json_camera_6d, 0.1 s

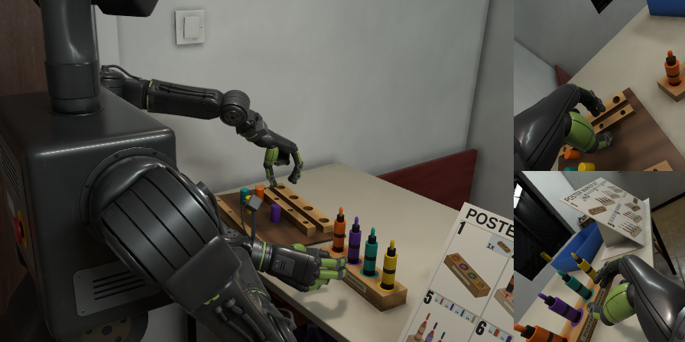R 153 180 1106, 77 6 64, 60 30 -74, 33, tips 15 23 124, 24 70 125, 6 71 125, -10 40 66, -22 39 59. L 64 21 1330, 7 93 37, -91 21 -36, 35, tips 15 -22 125, 24 -72 125, 6 -72 125, -10 -40 66, -21 -39 60. Base. Camera 1405, 2 -93 -36
{"right": {"position": [0.153, 0.180, 1.106], "rotation": [0.240, -0.952, -0.191, 0.597, 0.300, -0.744], "gripper": 0.033, "thumb": [0.015, 0.023, 0.124], "index": [0.024, 0.070, 0.125], "middle": [0.006, 0.071, 0.125], "ring": [-0.010, 0.040, 0.066], "little": [-0.022, 0.039, 0.059]}, "left": {"position": [0.064, 0.021, 1.330], "rotation": [0.410, 0.309, -0.858, -0.909, 0.209, -0.360], "gripper": 0.035, "thumb": [0.015, -0.022, 0.125], "index": [0.024, -0.072, 0.125], "middle": [0.006, -0.072, 0.125], "ring": [-0.010, -0.040, 0.066], "little": [-0.021, -0.039, 0.060]}, "base": [0.000, 0.000, 0.000]}

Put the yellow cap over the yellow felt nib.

{"right": {"position": [0.153, 0.180, 1.106], "rotation": [0.240, -0.952, -0.190, 0.598, 0.299, -0.744], "gripper": 0.033, "thumb": [0.015, 0.023, 0.124], "index": [0.024, 0.071, 0.125], "middle": [0.006, 0.071, 0.125], "ring": [-0.010, 0.040, 0.065], "little": [-0.022, 0.039, 0.060]}, "left": {"position": [0.035, 0.017, 1.373], "rotation": [0.419, 0.314, -0.852, -0.907, 0.190, -0.376], "gripper": 0.035, "thumb": [0.015, -0.023, 0.124], "index": [0.024, -0.072, 0.125], "middle": [0.006, -0.072, 0.125], "ring": [-0.010, -0.040, 0.066], "little": [-0.021, -0.039, 0.060]}, "base": [0.000, 0.000, 0.000]}
